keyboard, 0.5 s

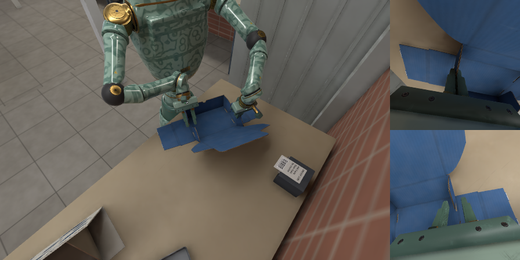R -34 741 574, 24 78 -57, -93 1 -38, 30. L 208 756 631, -8 98 20, -92 1 -39, 2. Base. Camera 836, -2 81 58, 100 2 0

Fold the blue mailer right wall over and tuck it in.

R> a96 f3 w6 i17 j7 x30 L> a13 f16 w34 k26 l11 x2
